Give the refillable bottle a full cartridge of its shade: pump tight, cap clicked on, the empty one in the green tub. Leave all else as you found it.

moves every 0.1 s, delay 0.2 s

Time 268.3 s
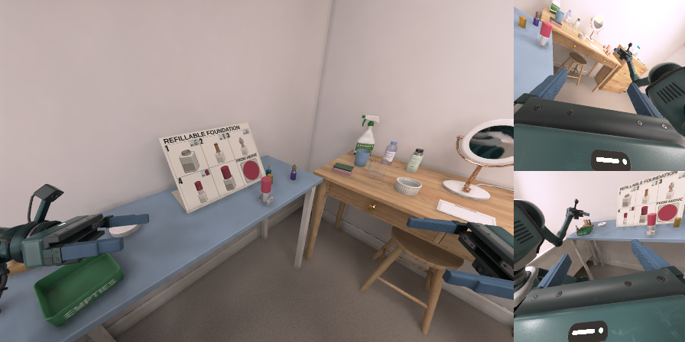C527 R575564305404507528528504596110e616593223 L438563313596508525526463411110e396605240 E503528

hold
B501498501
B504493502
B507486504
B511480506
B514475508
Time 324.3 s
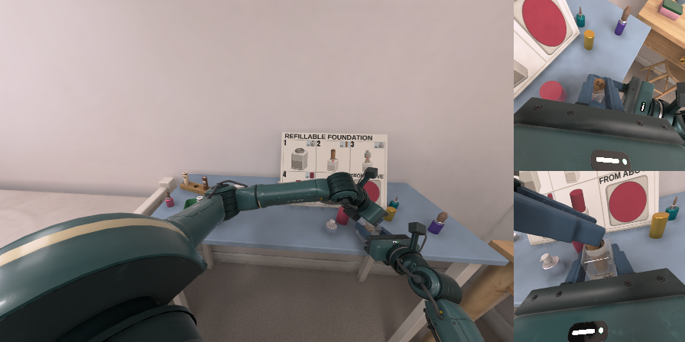C527 R586604357496521598600500504044e575606230 L589592353572564525533500405020e476572344 E544527

L500501500
hold
hold
hold
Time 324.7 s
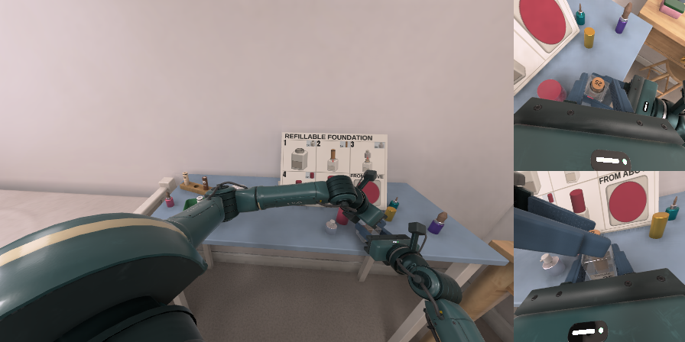C527 R586604357496521598600500504044e575606230 L589593353572564525533500405044e476573344 E544527

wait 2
L500494500499500502500
L499488500498500505500
L498478501497499508500
L496473501494497510514
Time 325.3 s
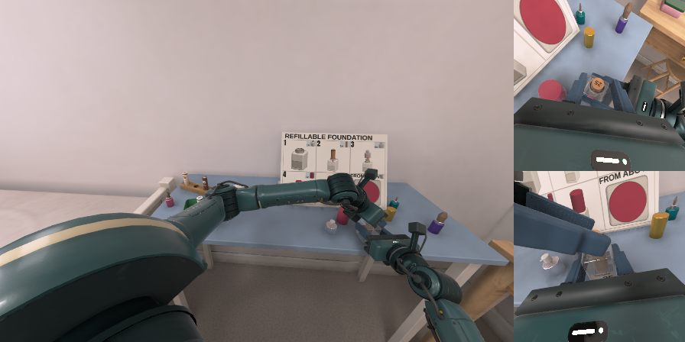C527 R586604357496521598600500504044e575606230 L589592353571566524533500405044e477572344 E544528

L490477502488491512500
L484487503482483513500
L478500506478473512500
L473509507475465512500
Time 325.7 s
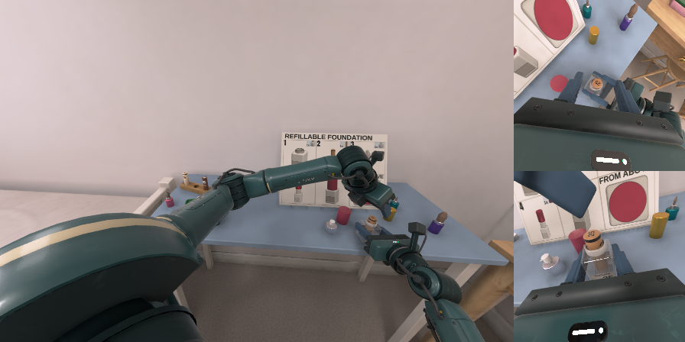C527 R586604357496521598600500504044e575606230 L586582353558579520542492410058e483564345 E544527

L469514508475460513500
L469515507478458514500
L470515507481456515500
L472515507484455515500
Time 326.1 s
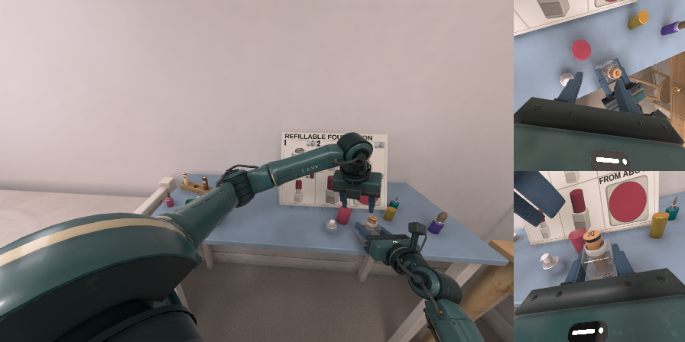C527 R586604357496521598600500504044e575606230 L574586356533594512583477450058e486561345 E544528

L478517505488456514500e507497498
L484519503491460512500e506495499
L491518502495469508500e505498499
L496516501498479505500
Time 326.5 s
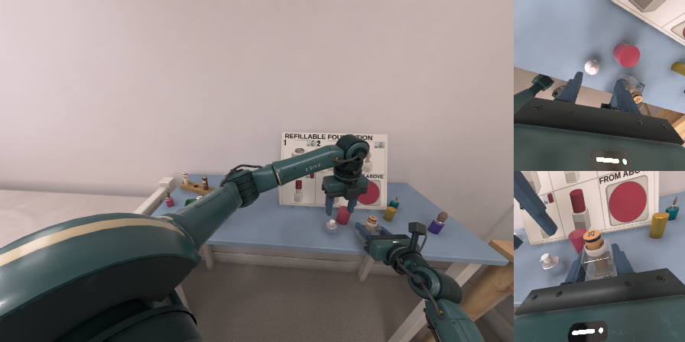C527 R586604357496521598600500504044e575606230 L563593358507600503598493516058e488561344 E544528

L499511500499489502500
L500507500
L500503500
hold
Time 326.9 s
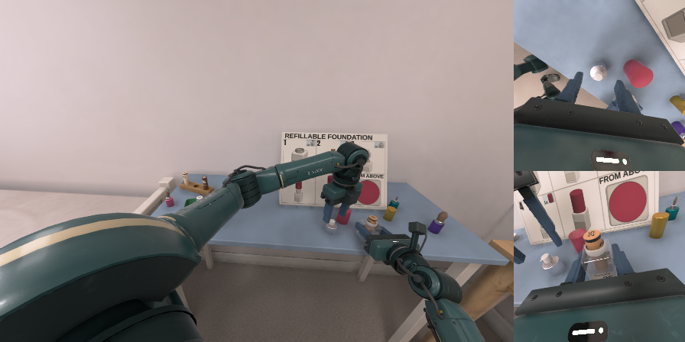C527 R586604357496521598600500504044e575606230 L561599358500600500591500542058e490561343 E544527

hold
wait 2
L500504500
L500510500500500500490
L500518499
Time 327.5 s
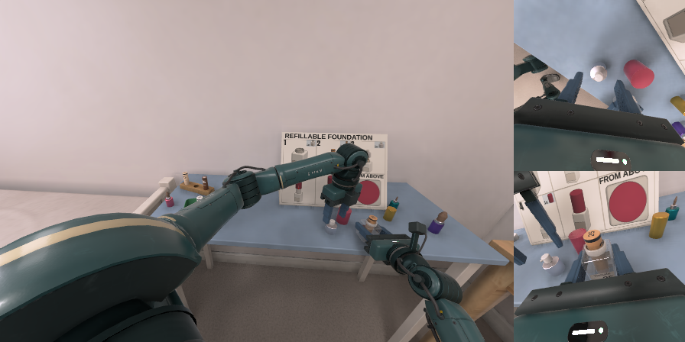C527 R586604357496521598600500504044e575606230 L561599358500600500591500542058e490561343 E544528

L500523499
L500523500
L500519500
L500513500
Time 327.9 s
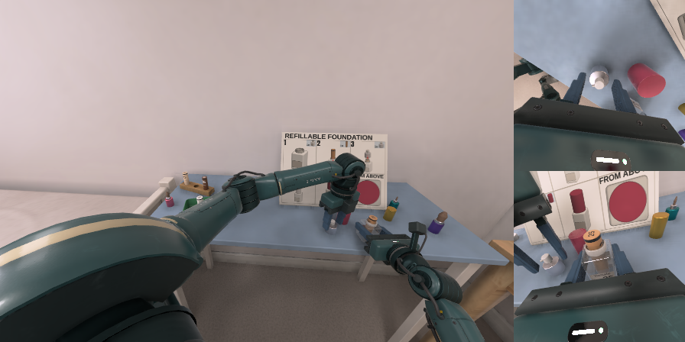C527 R586604357496521598600500504044e575606230 L561607358500600500591500542048e489564343 E544527

L500507500
hold
L500501500
L500500500500500500476
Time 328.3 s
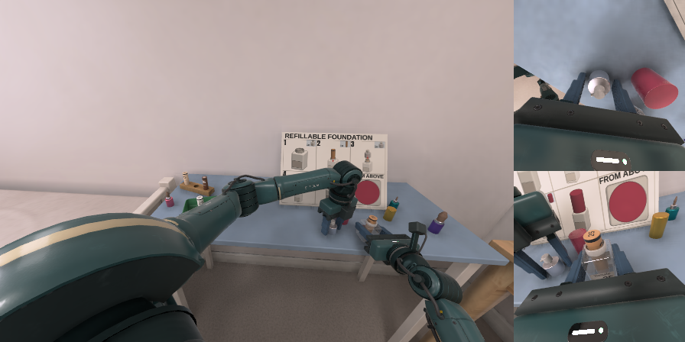C527 R586604357496521598600500504044e575606230 L561612358500600500591500542048e489567342 E544527

hold
hold
hold
hold
hold
